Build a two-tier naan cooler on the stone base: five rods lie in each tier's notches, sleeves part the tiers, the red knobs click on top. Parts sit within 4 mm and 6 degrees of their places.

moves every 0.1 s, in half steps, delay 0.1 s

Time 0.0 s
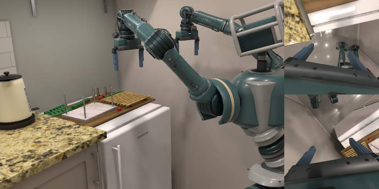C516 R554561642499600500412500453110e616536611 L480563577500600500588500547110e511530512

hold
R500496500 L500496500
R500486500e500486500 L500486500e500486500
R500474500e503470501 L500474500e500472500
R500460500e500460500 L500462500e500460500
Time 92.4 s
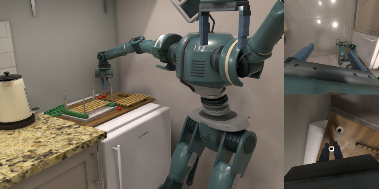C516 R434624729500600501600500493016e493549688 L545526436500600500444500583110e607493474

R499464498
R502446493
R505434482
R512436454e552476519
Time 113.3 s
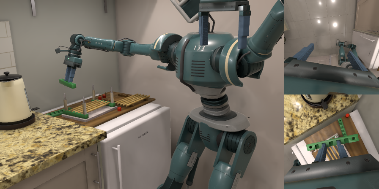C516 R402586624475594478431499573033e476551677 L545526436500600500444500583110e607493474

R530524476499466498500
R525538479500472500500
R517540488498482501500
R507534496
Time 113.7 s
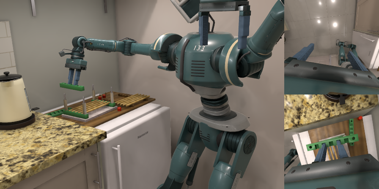C516 R408592620480594473418500557033e478551678 L545526436500600500444500583110e607493474

R502520499500498500500
hold
hold
hold
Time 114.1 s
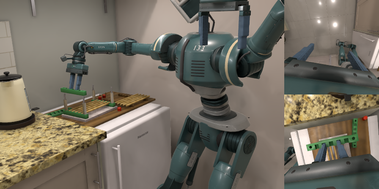C516 R408595620481594473417500556033e479551679 L545526436500600500444500583110e607493474

R500506500
R500512500
R500518500
R498518501
R500522500
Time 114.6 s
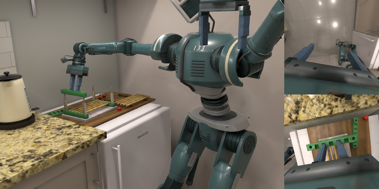C516 R408598620481594473417500556033e479551679 L545526436500600500444500583110e607493474

R500526500
R500528500
R500526500
R500518500
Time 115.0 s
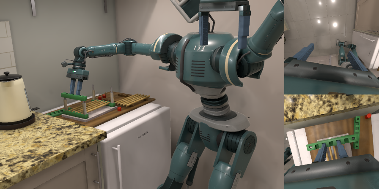C516 R408603620481594473417500556033e479551679 L545526436500600500444500583110e607493474

R500508500500500500510
R500502500500500500503
hold
hold
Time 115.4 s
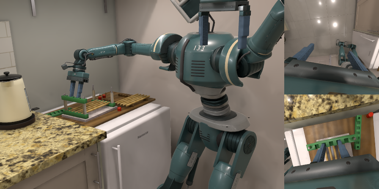C516 R408605620481594473417499556036e479551679 L545526436500600500444500583110e607493474

hold
hold
R500482500
R499464503
R486452515500504500500
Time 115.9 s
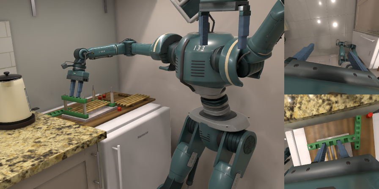C516 R408601620481594473417499556036e479551679 L545526436500600500444500583110e607493474

R471458533500508500494
R449476556500514500500
R433498574500518500500
R427518580498520501500
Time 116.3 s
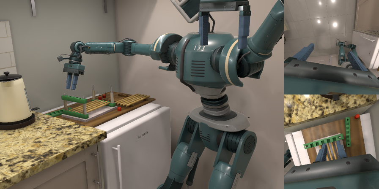C516 R398596631478594474423500564030e477552677 L545526436500600500444500583110e607493474

R432534575498518501500
R452554553501514502500
R474572529503508501500
R489588512
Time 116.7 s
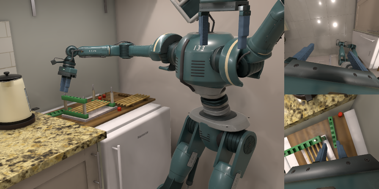C516 R388606642476594476430500571030e473555674 L545526436500600500444500583110e607493474

R497592505e497510497
R500574500e494504496
R500546500e499508496
R500522500e499506498
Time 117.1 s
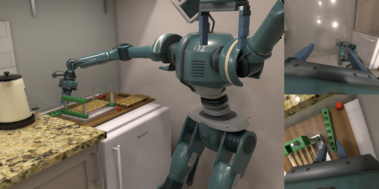C516 R387622643475594477430499571030e472557673 L545526436500600500444500583110e607493474

hold
hold
hold
R502512499
R502526499
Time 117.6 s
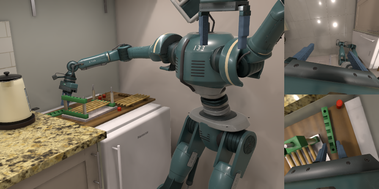C516 R387622643475594477430499571030e472558673 L545526436500600500444500583110e607493474

R500534500
R498530501
R500520500
R502510499
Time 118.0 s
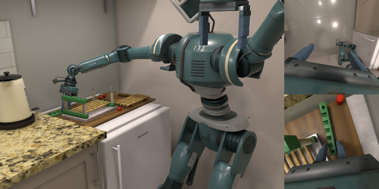C516 R387629643475594477430499571030e472559672 L545526436500600500444500583110e607493474

hold
hold
R498500501500500500485
hold
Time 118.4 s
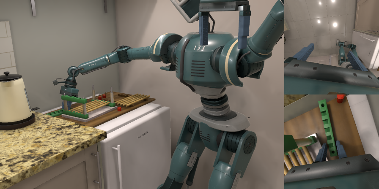C516 R387630643475594477430499571030e472560672 L545526436500600500444500583110e607493474

hold
hold
hold
hold
R500482500500500500490
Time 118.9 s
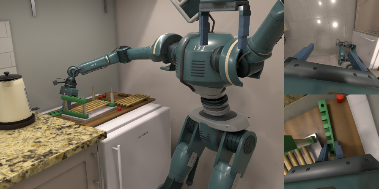C516 R387630643476594477430499571021e471560672 L545526436500600500444500583110e607493474

R504464501500502500500
R518448503500512500500
R533446506500524500500
R545450511498532501500
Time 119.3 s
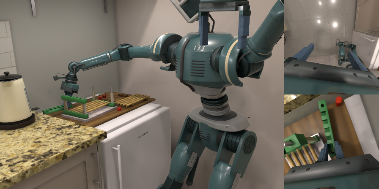C516 R391620644473594479436499577021e476555676 L545526436500600500444500583110e607493474

R552456513498536501500
R557462513500538500500
R557464513499538498500
R557466513499538498500
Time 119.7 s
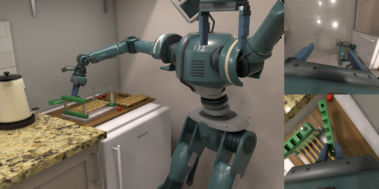C516 R404611647468594488463499593021e487546684 L545526436500600500444500583110e607493474

R555468514499538498500
R557470513500536500500e547476521
R557470513500536500500e545476517
R557470513500538500500
